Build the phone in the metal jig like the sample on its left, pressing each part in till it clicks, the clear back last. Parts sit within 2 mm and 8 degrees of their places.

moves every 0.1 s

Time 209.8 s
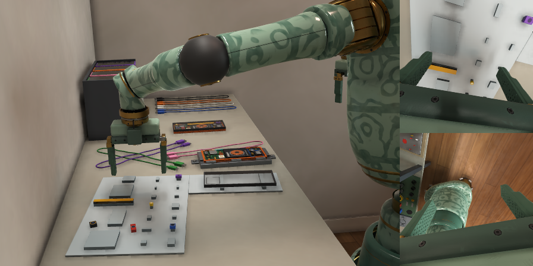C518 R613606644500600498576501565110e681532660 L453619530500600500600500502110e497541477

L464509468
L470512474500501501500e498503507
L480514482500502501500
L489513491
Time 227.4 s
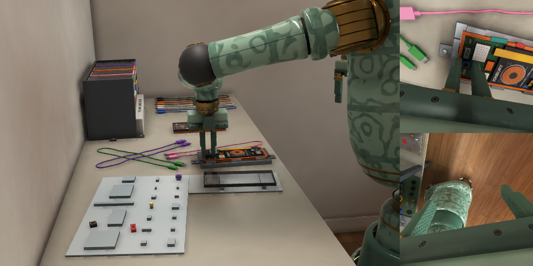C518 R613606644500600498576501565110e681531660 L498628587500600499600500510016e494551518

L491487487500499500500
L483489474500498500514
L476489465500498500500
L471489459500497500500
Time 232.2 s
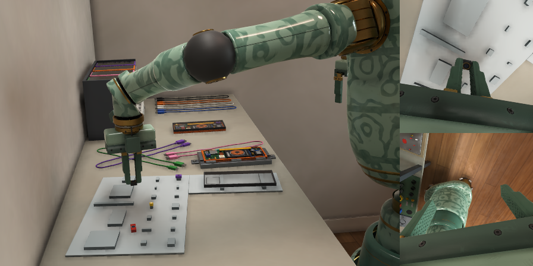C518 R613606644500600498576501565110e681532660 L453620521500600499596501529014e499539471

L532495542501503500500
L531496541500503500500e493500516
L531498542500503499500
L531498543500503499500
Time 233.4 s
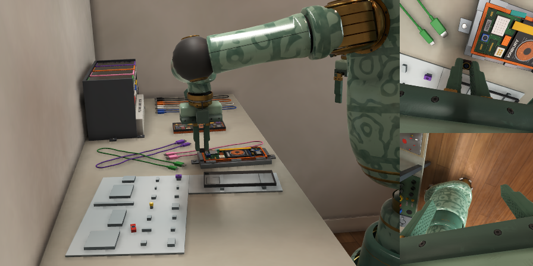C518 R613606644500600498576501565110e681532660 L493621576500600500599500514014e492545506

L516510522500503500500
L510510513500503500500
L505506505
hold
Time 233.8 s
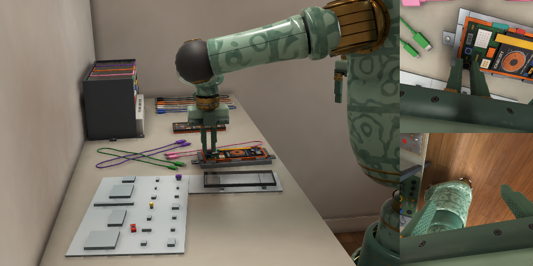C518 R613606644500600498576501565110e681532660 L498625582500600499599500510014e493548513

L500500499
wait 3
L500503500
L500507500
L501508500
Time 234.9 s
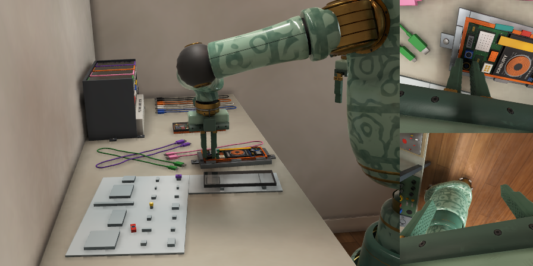C518 R613606644500600498576501565110e681532660 L498629583500600500599500510014e493550514

L501506500
L501509499
L500510500
L500511499500500500500
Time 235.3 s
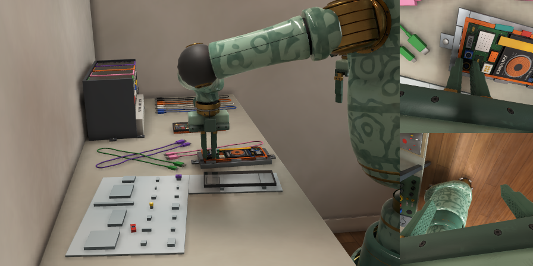C518 R614606644500600499576501565110e681532660 L498629583500600500599500510014e493551514

hold
hold
hold
L500506499
L500502499500500500510
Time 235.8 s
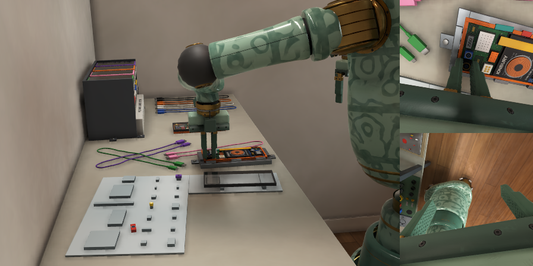C518 R613606644500600498576501565110e681532660 L498629583499600500599501510014e493551514

L500501500500500500506
hold
L500500500
L501499500
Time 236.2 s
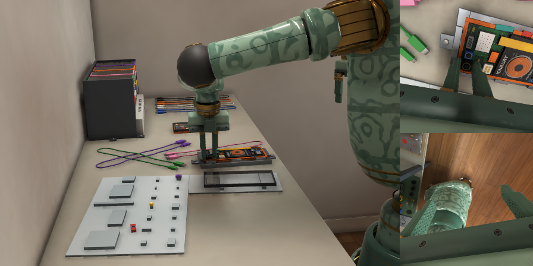C518 R613606644500600498576501565110e681532660 L498629583499600500599501510020e493551514

L501494500
L499488497
L493485486
L487485473500501500505
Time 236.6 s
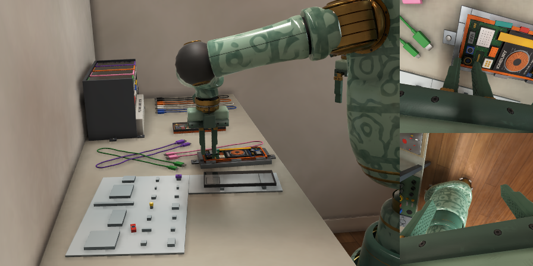C518 R613606644500600498576501565110e681532660 L497625580499600500599501510020e492548510

L481486463
L477488457500502499500
L476490453
L477492452500502500500
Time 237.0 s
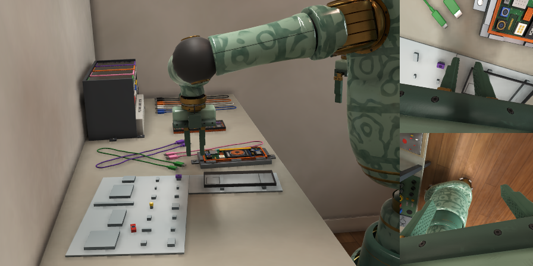C518 R613606644500600498576501565110e681532660 L488620562500600501600500508025e493544492

L476494453
L476496452499502500500
L476498452499502500500
L475500452500502500500
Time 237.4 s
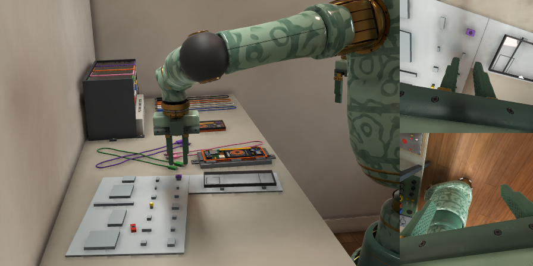C518 R613606644500600498576501565110e681532660 L477618541500600500600500505025e497539475

L476503453500502500500
L477506454
L479510459499502500500
L483513466
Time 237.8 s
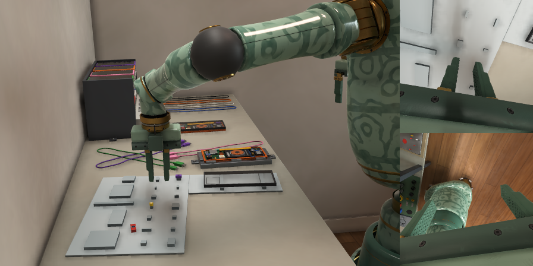C518 R613606644500600498576501565110e681532660 L467621521500600500600500502025e502537464

L489515477500502501500
L494514488
L498508496500501500500
hold
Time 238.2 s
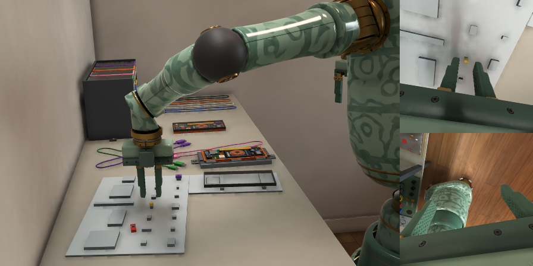C518 R613606644500600498576501565110e681532660 L463626514500600500600500499025e503537463

L500500500
hold
L500500500500500500494
L501505500
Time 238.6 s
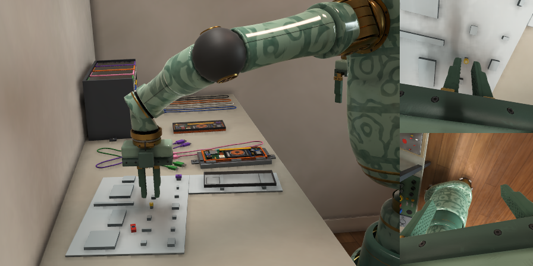C518 R613606644500600498576501565110e681532660 L463627514500600500600500499019e503537464

L501510500
L500510500
L499507499
L500504499
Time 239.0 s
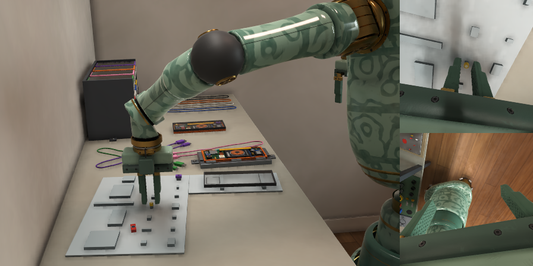C518 R613606644500600498576501565110e681532660 L463631514500600500600500499019e502538465

hold
hold
L501500500500500501488
hold
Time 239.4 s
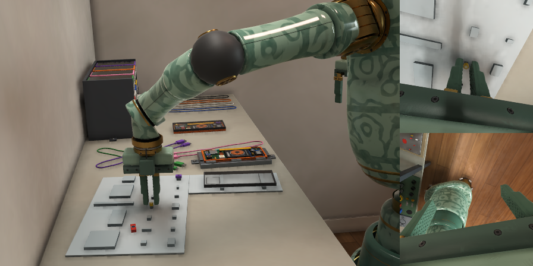C518 R613606644500600498576501565110e681532660 L463631514499600500600501499008e502538465

hold
hold
L500498501
L502493505500500500497
L505488512
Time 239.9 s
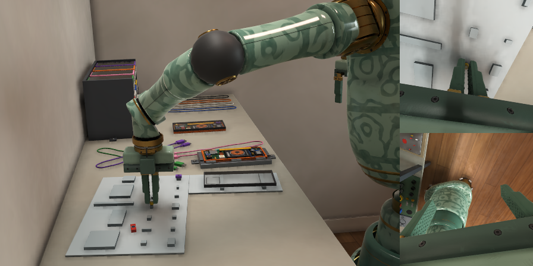C518 R613606644500600498576501565110e681532660 L464630515499600500600501499007e502538465

L509484522500499500500
L513482531500498500500
L516484539e491502517
L517487544500499499500e488502524
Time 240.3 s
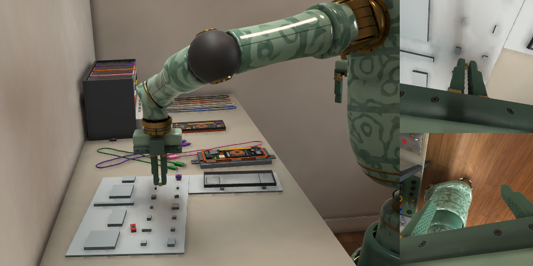C518 R613606644500600498576501565110e681531660 L469623528499600500600501501007e500538469

L518489546500498499500
L519492546
L520494547500499500500
L520495547500499500500
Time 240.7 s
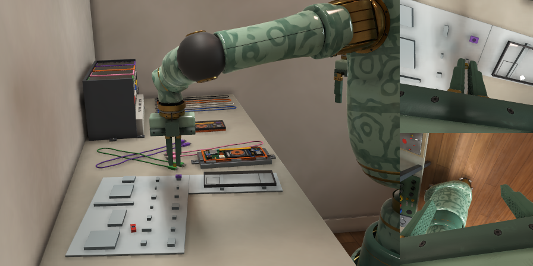C518 R613606644500600498576501565110e681531660 L477619549500600500600500503007e495541482

L519496547500498500500
L518498547
L519500547501499500500
L519501547501498500500
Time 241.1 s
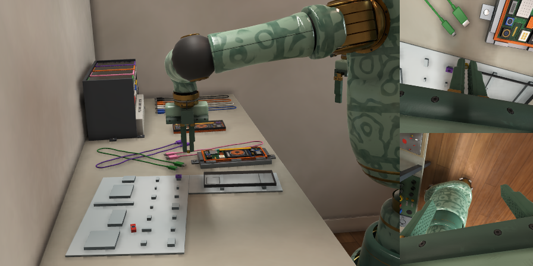C518 R613606644500600498576501565110e681531660 L485618570500600500600500506007e492544500

L519503547
L519505546500499500500e504504546
L517507541500498500500
L514509534
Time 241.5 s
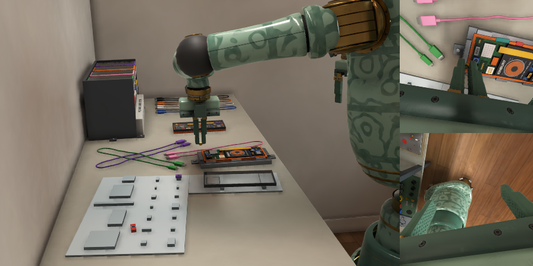C518 R613606644500600499576501565110e681531660 L492620588500600500600500508007e493546520

L510511523501499500500
L506511513501499500500
L502507505
L501502501
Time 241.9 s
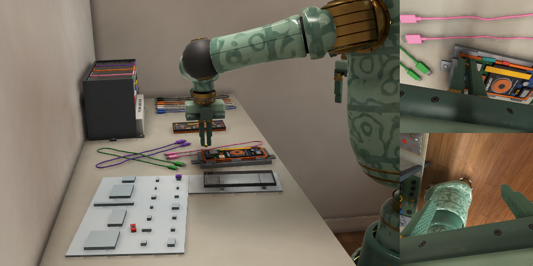C518 R613606644500600498576501565110e681531660 L496625597500600500600500510007e496549527

hold
hold
L500503499
L500507499500500501500
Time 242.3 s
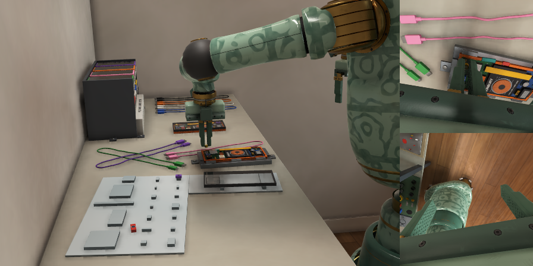C518 R613606644500600498576501565110e681531660 L496626597500600500600500510007e496550527

L500507500
L500505500
L500503500
L500502500
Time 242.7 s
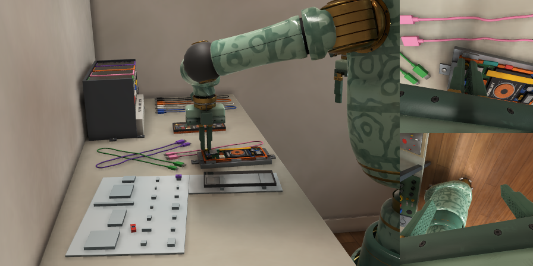C518 R613606644500600498576501565110e681531660 L496628597499600500600501510007e496551527

hold
L501500499500500500506
hold
hold
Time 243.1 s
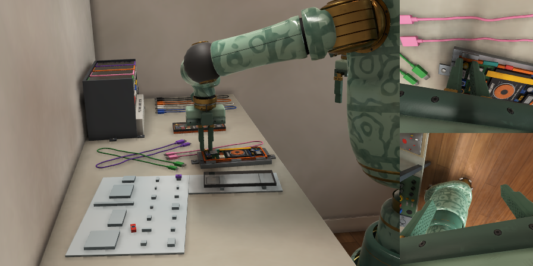C518 R613606644500600498576501565110e681531660 L496629597499600500600501510013e496551527

hold
L500499500
L500496500
L500494500
L500495498
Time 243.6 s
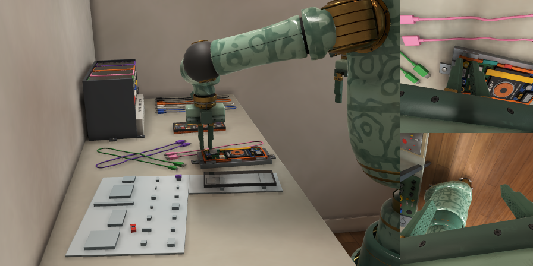C518 R613606644500600498576501565110e681531660 L496627597499600500600501510013e496551527

L501497497
hold
hold
L500500500500500500487
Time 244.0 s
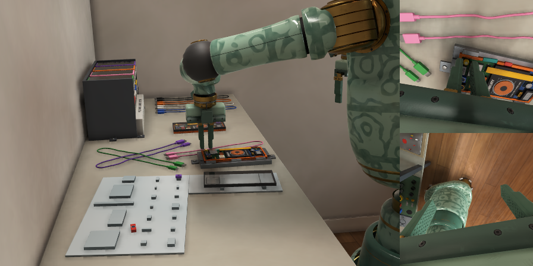C518 R613606644500600498576501565110e681531660 L496627596499600500600501510013e496550526

hold
hold
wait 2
L500501499
L500503499
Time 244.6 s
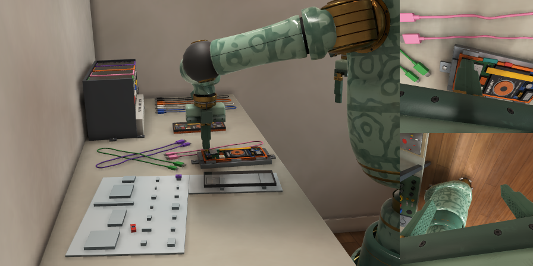C518 R613606644500600498576501565110e681531660 L496627596499600500600501510000e496551527

L500505500
L501507500
L501508499
L501510499
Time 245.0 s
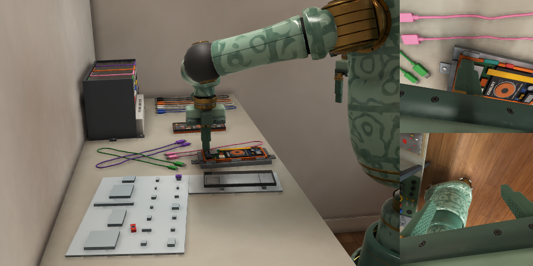C518 R613606644500600499576501565110e681531660 L496628596499600500599501510000e496551527

hold
hold
L501504500
L501498500
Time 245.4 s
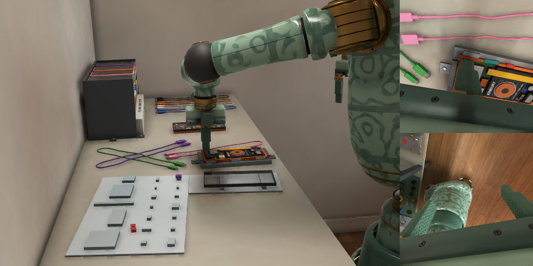C518 R613606644500600498576501565110e681531660 L496628596499600500600501510000e496551527

L501493500
L500489497
L495488485500503500500
L489489471500508500540
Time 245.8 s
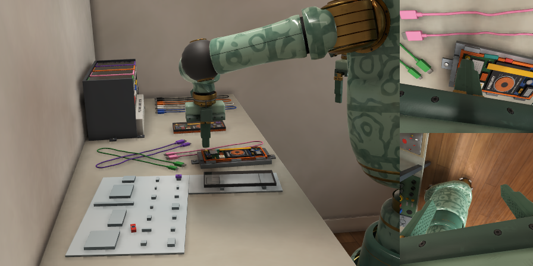C518 R613606644500600498576501565110e681531660 L495625594499600500600501508000e495549524

L484490459500513500540
L482490451500517500532
L482491448500518499500
L481492449500518499500
